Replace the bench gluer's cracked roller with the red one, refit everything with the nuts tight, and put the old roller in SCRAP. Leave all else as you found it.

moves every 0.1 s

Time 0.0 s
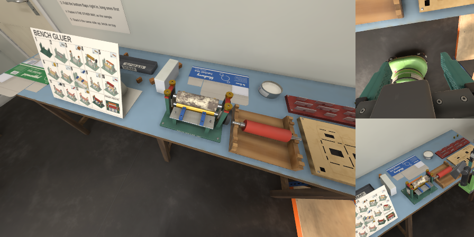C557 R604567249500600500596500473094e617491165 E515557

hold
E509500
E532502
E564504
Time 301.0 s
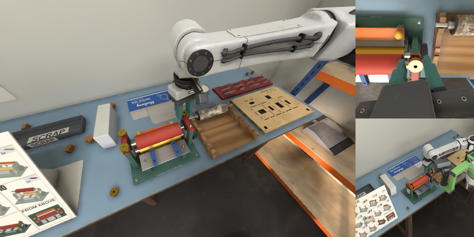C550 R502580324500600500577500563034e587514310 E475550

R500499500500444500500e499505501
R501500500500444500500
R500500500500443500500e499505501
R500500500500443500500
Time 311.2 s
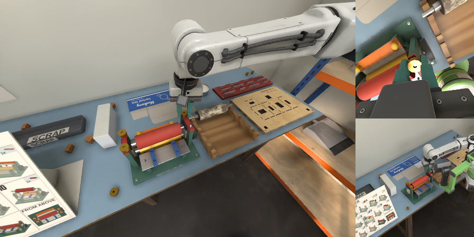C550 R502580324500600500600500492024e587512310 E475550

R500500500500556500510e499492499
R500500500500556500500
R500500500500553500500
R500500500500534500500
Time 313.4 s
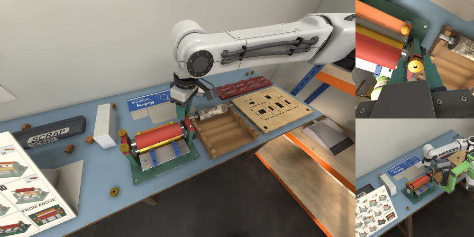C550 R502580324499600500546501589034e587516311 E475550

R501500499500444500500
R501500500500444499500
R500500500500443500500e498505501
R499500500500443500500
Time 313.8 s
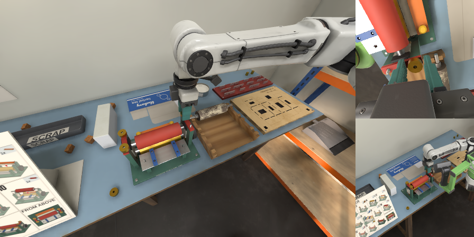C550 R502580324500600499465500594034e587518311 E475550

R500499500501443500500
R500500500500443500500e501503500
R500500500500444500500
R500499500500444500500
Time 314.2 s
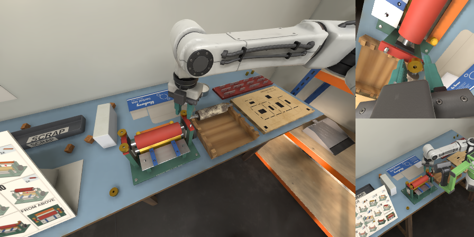C550 R502580324500600500407500538034e587519311 E475550

R500499500500443500500e501503500
R500500500500443500500
R500500500500443500500e501502500
R500500500500443500500
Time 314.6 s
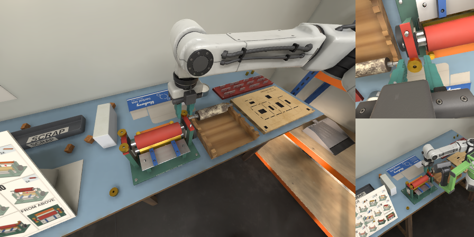C550 R502580324500600500410500456034e587521311 E475550

R500500499500444500500
R500500499500444500500e501504500
R500499500500447500466
R500499500500465500500
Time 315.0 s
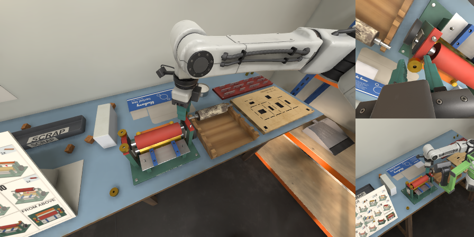C550 R502580324500600500466500406034e587523311 E475550

R500500500500489500500
R500500500500520500500e500498500
R500500500500544500500
R500500499500555500500e499495500
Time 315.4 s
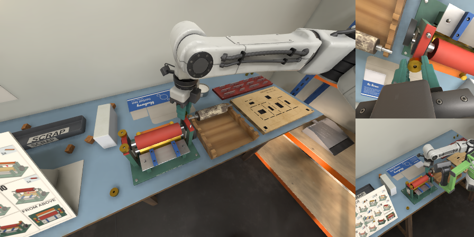C550 R502581324500600500435500424026e587523311 E475550

R500500499500556500500
R500500499500556500500e502494499
R500500499500557500500
R500500499500557500500
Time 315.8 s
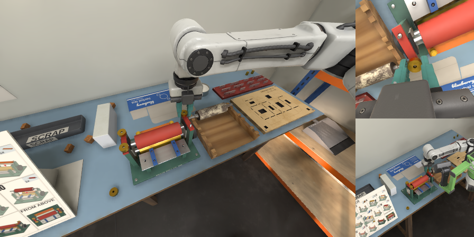C550 R502580324500600500400500497026e587520311 E475550

R500500499500557500500e500496500
R500500499500557500500
R500500499500557500500e499496500
R500500499500557500500
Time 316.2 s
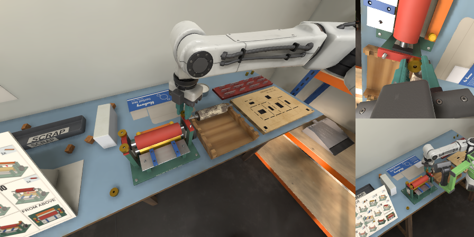C550 R502581324500600500431500572026e587520311 E475550

R500500499500557500500e501493499
R500500499500557500500
R500500499500557500500
R499500499500557500500e498495500
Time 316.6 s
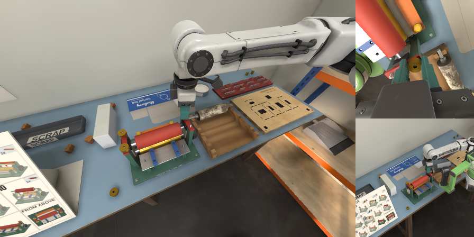C550 R502581324500600500508500600026e587518311 E475550

R499500499500556500500
R500500500500556500500
R500500500500557500500e500492499
R500500500500557500500
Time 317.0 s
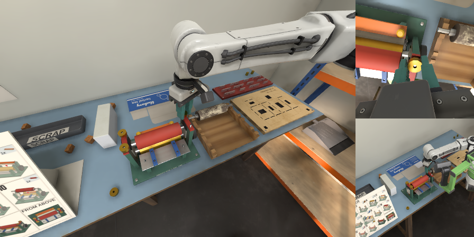C550 R502581324500600500579500561026e587515311 E475550

R500500500500557500500
R500500500500557500500e497495500
R500500500500557500500
R500500500500557500500e499492499
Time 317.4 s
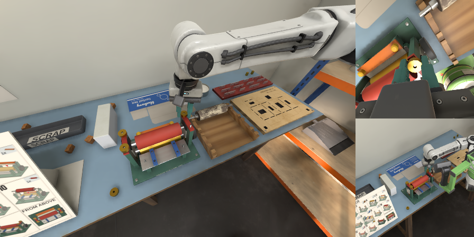C550 R502581324500600500598500483026e587513310 E475550

R500500500500557500510
R500500500500557500508
R500500500500553500500e499493499
R500500500500534500500
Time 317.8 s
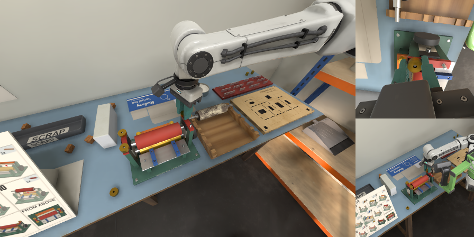C550 R502581324500600500558500419031e587510310 E475550

hold
hold
hold
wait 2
R500500499500478500500
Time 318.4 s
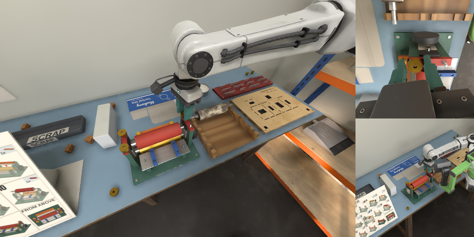C550 R502581324500600500554500416034e586509310 E475550

R500500499500457500500
R500500500500448500500e500505501
R500499500500447500500
R500499500500446500500
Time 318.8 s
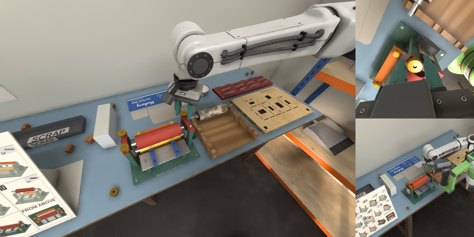C550 R502581324500600500596500470034e587512310 E475550

R500500500500446500500e499506501
R500500500500447500500
R500500500500447500500
R500500500500446500500e499505501
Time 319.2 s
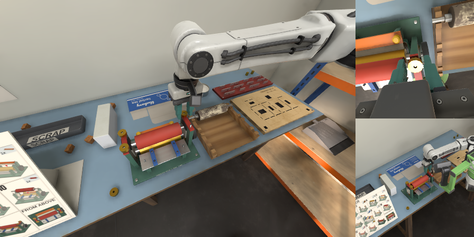C550 R502581324500600500588501547034e587515311 E475550

R500499500500446500500
R500499500500447500500e501502500
R500500500500447500500
R500500499501447500500
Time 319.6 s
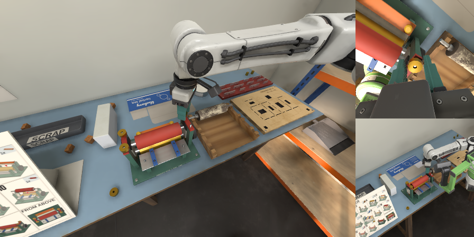C550 R502580324500600500529501596034e587516311 E475550

R500500499501446500500e499505501
R501500500500446500500
R500500500500447500500e500502500
R500500500500447500500
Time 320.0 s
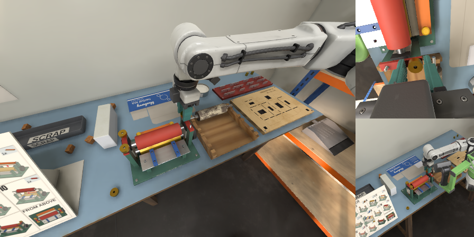C550 R502581324500600500453500588034e588519311 E475550

R500499500500447500500
R500499500500447500500e501503500
R500500500501446500500
R500500500501446500500
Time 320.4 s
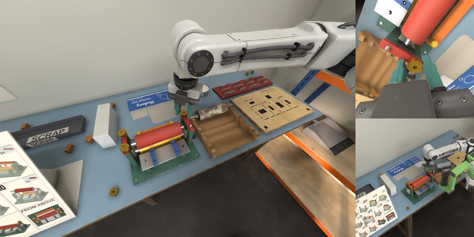C550 R502580324500600500404500529034e588520311 E475550

R500500500500447500500e501501500
R500499500500447499500
R500499500500446500500
R500500499500446500500e501506500
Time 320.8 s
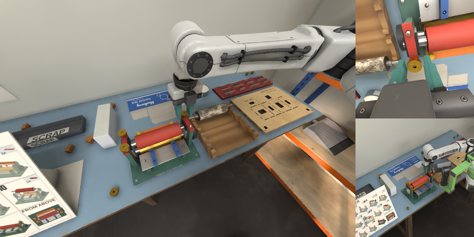C550 R502581324500600500412500452034e587522311 E475550

R501500500500447500500
R500500500500447500500e500501500
R500500500500450500466
R500499500500467500500
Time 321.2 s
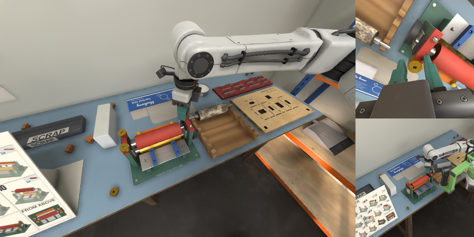C550 R502581324500600500470500405034e588523311 E475550

R500499500500486500500
hold
hold
hold
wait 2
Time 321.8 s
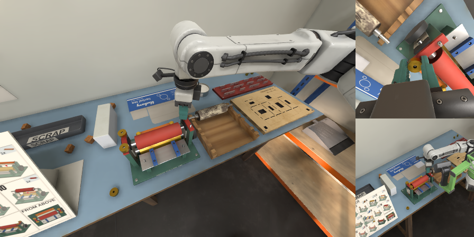C550 R502581324500600500482500402026e588524311 E475550

R500500499500523500500
R500500499500546500500e499495500
R500500499500556500500
R500500499500557500500
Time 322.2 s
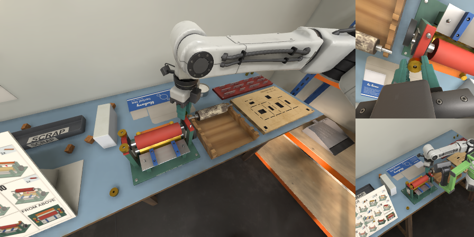C550 R502581324500600500434500424026e587522311 E475550

R500500499500557500500e499496500
R500500499500557500500
R500500499500557500500e499496500
R500500499500557500500
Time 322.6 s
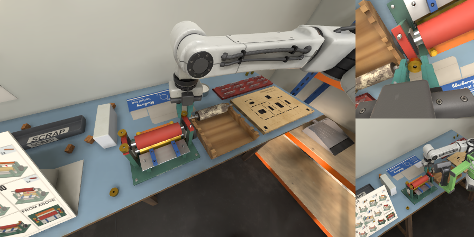C550 R502581324500600500400500498026e587521311 E475550

R500500499500557500500e499495500
R500500499500557500500
R500500499500557500500e501493499
R500500499500557500500
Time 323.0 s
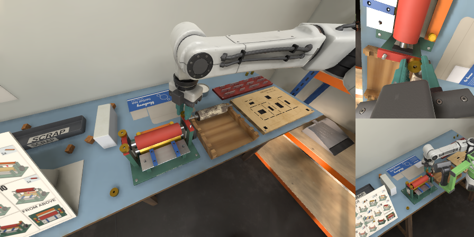C550 R502581324500600500432500573026e587519311 E475550

R500500499500557500500
R500500499500556500500e499496500
R500500499500549500500
R500500499500541500500
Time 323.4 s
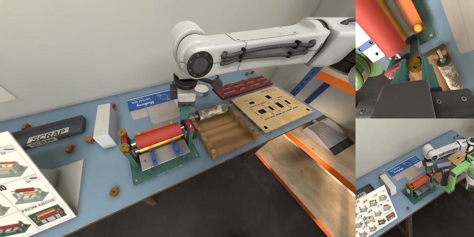C550 R502581324500600500504500600026e587518311 E475550

R500500499500538500500e501495499
R500500499500537500500
R500500499500537500500
R500500499500537500500
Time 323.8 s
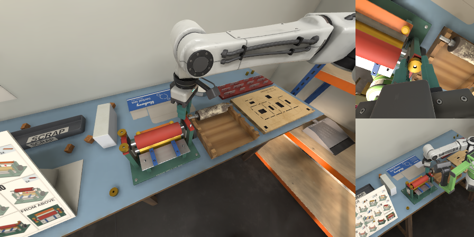C550 R502580324500600500556500583026e587516311 E475550

R500500499500537500500e499496500
R500500500500537500500
R500500500500537500500
R500500499500537500500e500493499
